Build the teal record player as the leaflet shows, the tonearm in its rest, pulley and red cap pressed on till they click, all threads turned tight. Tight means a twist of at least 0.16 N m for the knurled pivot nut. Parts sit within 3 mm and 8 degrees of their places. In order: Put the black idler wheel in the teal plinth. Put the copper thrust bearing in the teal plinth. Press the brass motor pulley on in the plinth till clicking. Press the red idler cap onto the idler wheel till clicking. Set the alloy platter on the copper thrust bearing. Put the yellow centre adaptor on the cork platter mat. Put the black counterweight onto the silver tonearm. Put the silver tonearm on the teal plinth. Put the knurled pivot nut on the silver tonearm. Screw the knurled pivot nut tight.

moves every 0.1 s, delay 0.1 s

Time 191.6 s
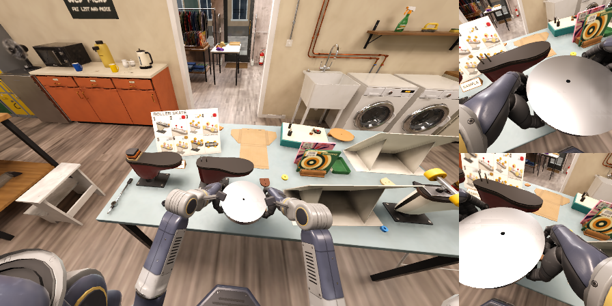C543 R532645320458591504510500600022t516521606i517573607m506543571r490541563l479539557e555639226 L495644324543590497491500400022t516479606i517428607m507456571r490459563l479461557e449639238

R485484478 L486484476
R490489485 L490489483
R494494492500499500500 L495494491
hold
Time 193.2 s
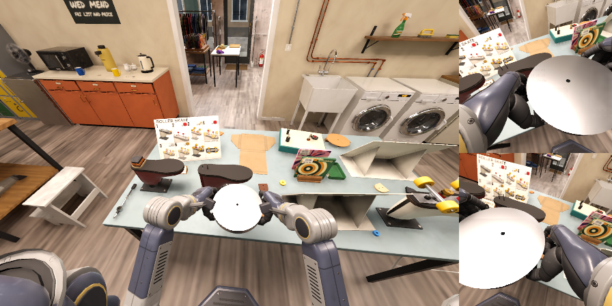C543 R526637312458591503508500600021t516521606i517572607m506543571r490541563l479539557e556638223 L489636315543590497492500400021t516478606i517428608m507456571r490459563l479461557e451638230

R499489499e501482495 L500489499e502482495
hold
hold
hold
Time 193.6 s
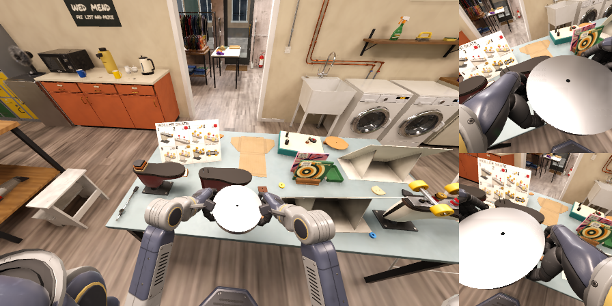C543 R526639312458591503508500600021t516521606i517572607m506543571r490541563l479539557e557638222 L489638315543590497492500400021t516478606i517428608m507456571r490459563l479461557e451638229

R500498499
hold
B500501499
B498503498
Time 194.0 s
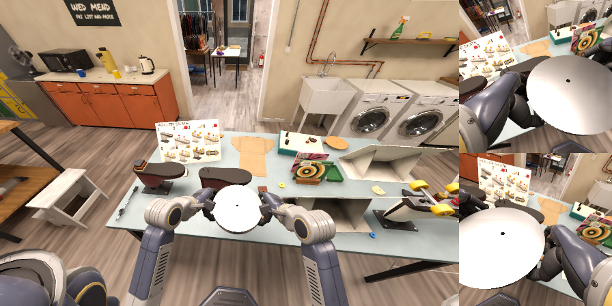C543 R526638312458591503508500600021t516521606i517572607m506543571r490541563l479539557e557638222 L489638315543590497492500400021t516478606i517428608m507456571r490459563l479461557e451638229

B497506495
L499499498 B495510492
R498499498500500500500 B493514490
B492517488
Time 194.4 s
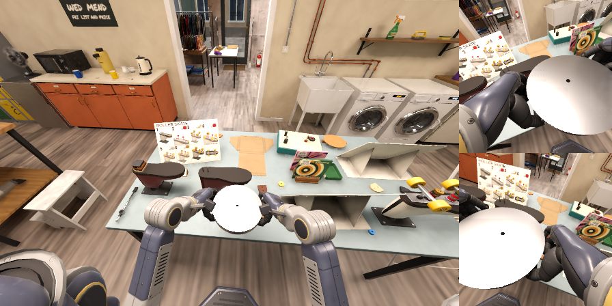C543 R526639312458591503508500600021t516521606i517572607m506543571r490541563l479539557e556638221 L489638315543590497492500400021t516478606i517428608m507456571r490459563l479461557e450638228

B491520485
B489523482
B487527479
B486530477
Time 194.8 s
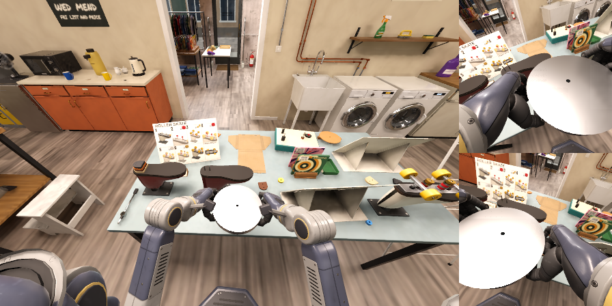C543 R526639312458591503508500600021t516521606i517572607m506543571r490541563l479539557e556638221 L489638315543590497492500400021t516478606i517428608m507456571r490459563l479461557e451638228

L499499498 B485533475
B483536473
B482539471
B481542468
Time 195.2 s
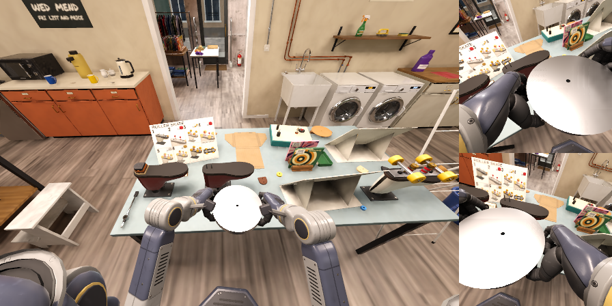C543 R526639312458591503508500600021t516521606i517572607m506543571r490541563l479539557e556638221 L489638315543590497492500400021t516478606i517428608m507456571r490459563l479461557e451638229

B480544466
B478547464
B477550463
B476552461
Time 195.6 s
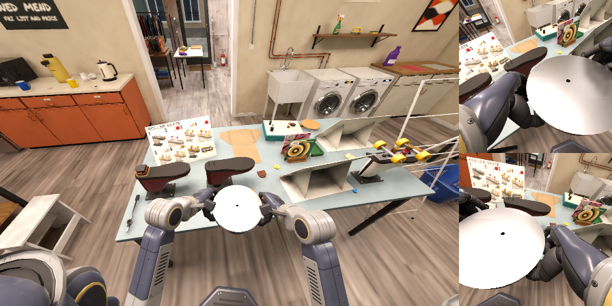C543 R526639312458591503508500600021t516521606i517572607m506543571r490541563l479539557e556638221 L489638315543590497492500400021t516478606i517428608m507456571r490459563l479461557e451638229

B476554459
B475556457
B474559456
B473560455
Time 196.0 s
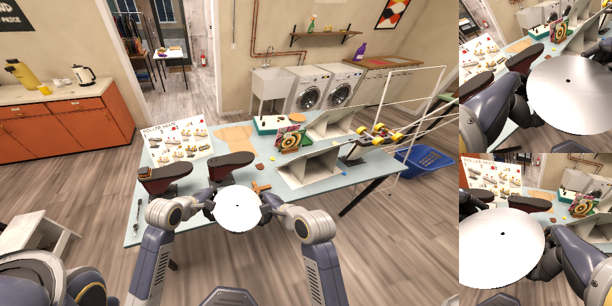C543 R526639312458591503508500600021t516521606i517572607m506543571r490541563l479539557e556638222 L489638315543590497492500400021t516478606i517428608m507456571r490459563l479461557e451638229

B473562454
B472563452
B472565451
B471566450
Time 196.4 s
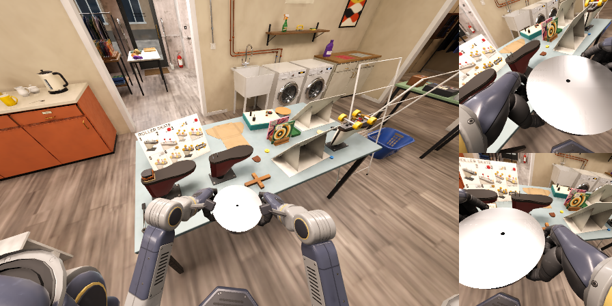C543 R526639312458591503508500600021t516521606i517572607m506543571r490541563l479539557e560638225 L489638315543590497492500400021t516478606i517428608m507456571r490459563l479461557e454638230

B471567450
B470567449
B470568449
B470569448
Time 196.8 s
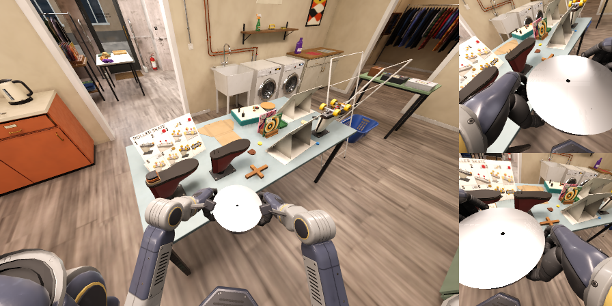C543 R526639312458591503508500600021t516521606i517572607m506543571r490541563l479539557e556638222 L489638315543590497492500400021t516478606i517428608m507456571r490459563l479461557e451638229

B470569448
B470569448
B470569448
B470569448
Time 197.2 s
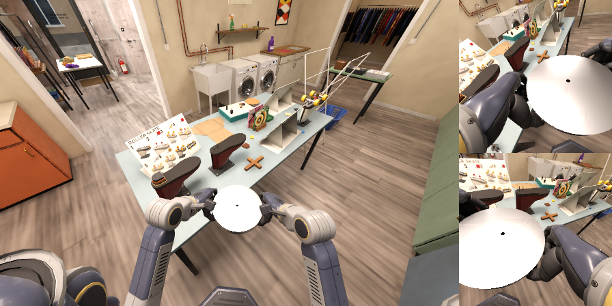C543 R526639312458591503508500600021t516521606i517572607m506543571r490541563l479539557e557638222 L489638315543590497492500400021t516478606i517428608m507456571r490459563l479461557e451638229

B470569449
B470568449
B470567450
B471566450
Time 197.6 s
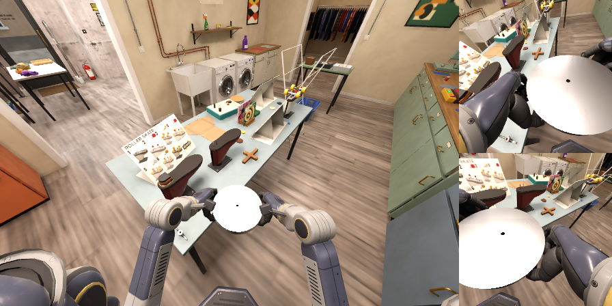C543 R526639312458591503508500600021t516521606i517572607m506543571r490541563l479539557e557638222 L489638315543590497492500400021t516478606i517428608m507456571r490459563l479461557e451638229

B472565451
B472563452
B472562453
B473560454
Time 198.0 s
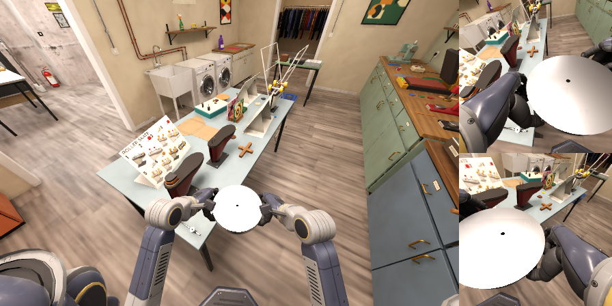C543 R526639312458591503508500600021t516521606i517572607m506543571r490541563l479539557e560638224 L489638315543590497492500400021t516478606i517428608m507456571r490459563l479461557e455638230

B474559456
B475557458
B475555459
B476552460
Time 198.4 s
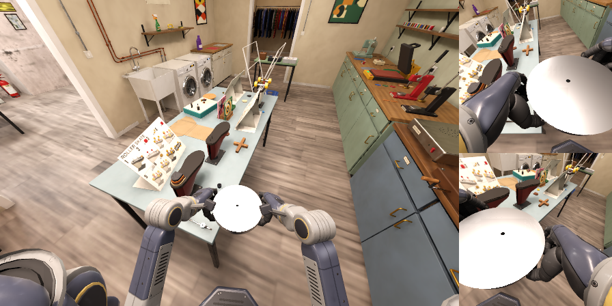C543 R526639312458591503508500600021t516521606i517572607m506543571r490541563l479539557e560638224 L489638315543590497492500400021t516478606i517428608m507456571r490459563l479461557e454638230

B478550462
B479548464
B479545466
B480542468
